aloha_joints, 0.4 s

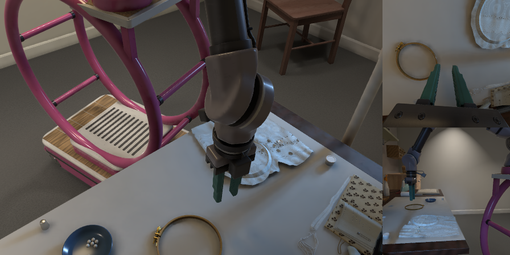R joints 27 59 -6 88 -1 39 -17, 769 -415 93, 0 0 -100, 50 86 0, 26. Camera 928 -774 634, -41 61 -68, 83 56 0
[0.463, 1.029, -0.096, 1.545, -0.021, 0.674, -0.288, 0.33]

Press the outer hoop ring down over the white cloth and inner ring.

[0.500, 1.151, -0.112, 1.382, -0.013, 0.715, -0.273, 0.33]
